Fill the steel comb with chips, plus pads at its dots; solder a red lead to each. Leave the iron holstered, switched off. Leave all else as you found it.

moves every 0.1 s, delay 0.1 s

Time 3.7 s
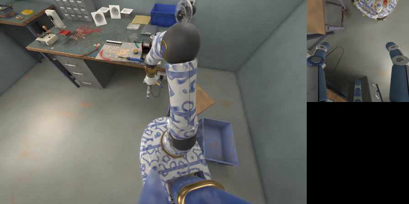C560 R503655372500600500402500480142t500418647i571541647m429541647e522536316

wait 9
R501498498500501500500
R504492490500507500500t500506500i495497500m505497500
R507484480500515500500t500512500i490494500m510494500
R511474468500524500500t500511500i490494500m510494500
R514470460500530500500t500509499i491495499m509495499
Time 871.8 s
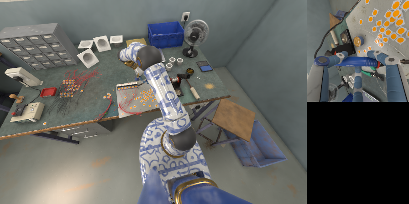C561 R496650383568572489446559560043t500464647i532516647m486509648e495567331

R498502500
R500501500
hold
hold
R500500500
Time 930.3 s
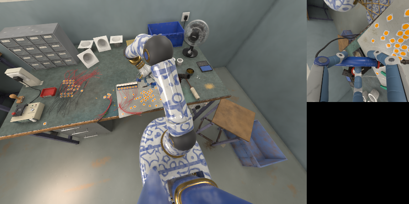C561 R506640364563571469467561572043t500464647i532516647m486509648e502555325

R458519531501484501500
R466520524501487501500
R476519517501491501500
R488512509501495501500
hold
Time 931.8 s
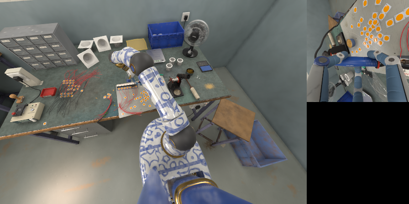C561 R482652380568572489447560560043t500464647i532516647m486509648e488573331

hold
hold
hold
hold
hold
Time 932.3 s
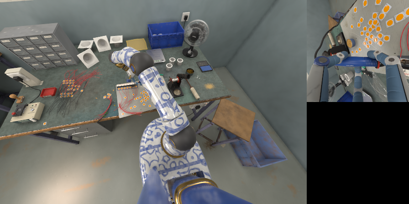C561 R482652380568572489447560560043t500464647i532516647m486509648e488573331

hold
R500500499
hold
R500501499
hold
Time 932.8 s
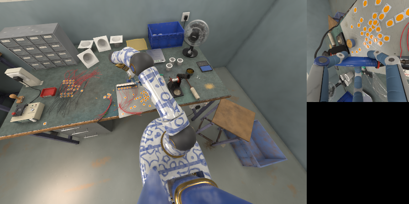C561 R482652380568572489447560560043t500464647i532516647m486509648e488573331

R500501500
hold
R500501500
hold
hold
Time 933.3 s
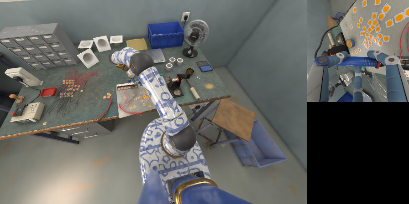C561 R482652380568572489447559560043t500464647i532516647m486509648e488573331

hold
hold
hold
hold
hold
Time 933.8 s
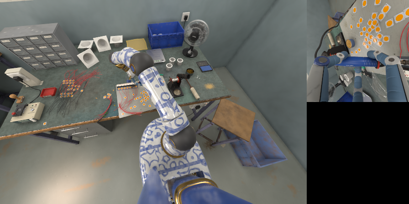C561 R482653380568572489447559560043t500464647i532516647m486509648e488573331

hold
hold
R501500499
hold
hold
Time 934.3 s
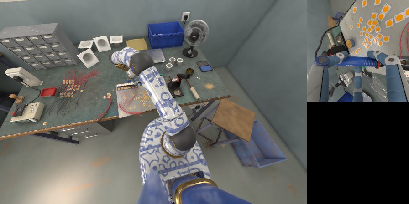C561 R482653380568572489447559560043t500464647i532516647m486509648e488573331

hold
R500499500
hold
hold
hold
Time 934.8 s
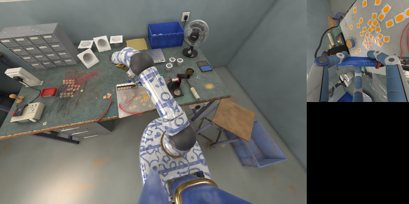C561 R483653380568572489447559560043t500464647i532516647m486509648e488573331

hold
hold
hold
hold
hold
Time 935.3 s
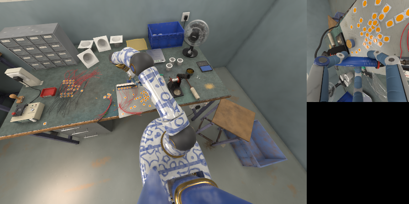C561 R483653380568572489447559560043t500464647i532516647m486509648e488573331

hold
hold
hold
hold
hold
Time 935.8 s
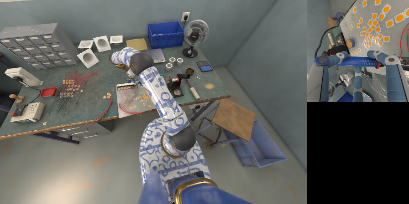C561 R483653380568572489447559560043t500464647i532516647m486509648e488573331

hold
hold
hold
hold
hold
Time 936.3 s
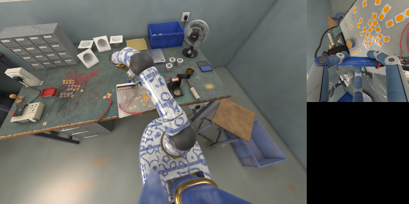C561 R483653380568572489447560560043t500464647i532516647m486509648e488573331

hold
hold
hold
hold
hold
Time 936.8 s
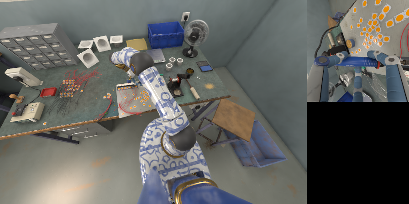C561 R483653380568572489447560560043t500464647i532516647m486509648e488573331

hold
hold
hold
hold
hold
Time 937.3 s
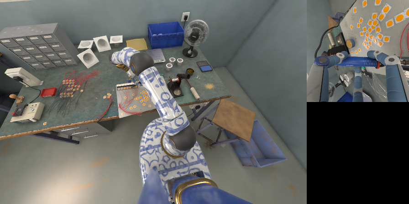C561 R483653380568572489447560560043t500464647i532516647m486509648e488573331

hold
hold
hold
hold
hold
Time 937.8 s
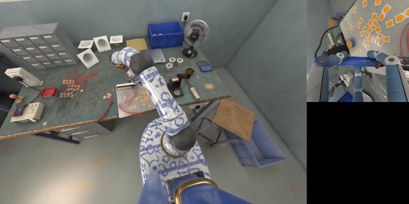C561 R483653380568572489447559560043t500464647i532516647m486509648e488573331

hold
hold
R500497500
R501494500
R503494501
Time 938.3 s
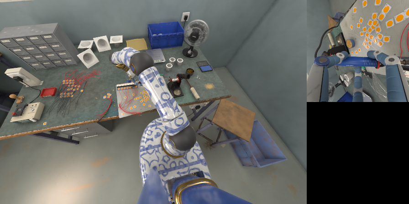C561 R483652380568572489447560560043t500464647i532516647m486509648e488573331

R506496501
R505498501
hold
hold
hold
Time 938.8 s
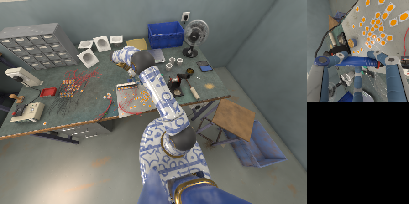C561 R484651380568572489447559560043t500464647i532516647m486509648e489571331

hold
hold
hold
hold
hold
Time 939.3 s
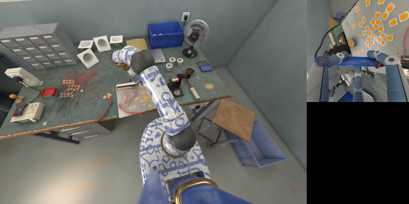C561 R484651380568572489447560560043t500464647i532516647m486509648e489571331

hold
hold
hold
hold
R510499502
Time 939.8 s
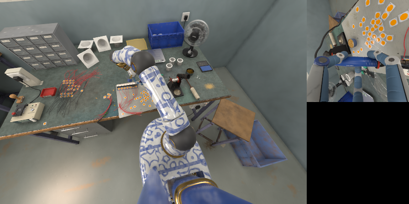C561 R484651380568572489447560560043t500464647i532516647m486509648e489571331

R520499503e514492503
R526501504
R523503504
R514503503
R506500501
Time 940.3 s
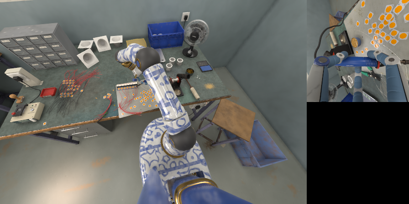C561 R492651381568572489447560560043t500464647i532516647m486509648e494568332

R501499500
hold
hold
hold
R500500501
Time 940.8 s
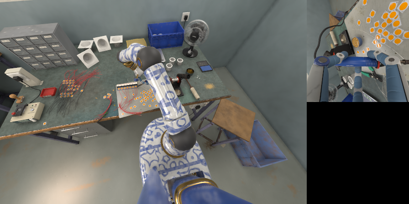C561 R495651382568572489447560560043t500464647i532516647m486509648e495568332

hold
R500501501
R500502500
R500502500
hold
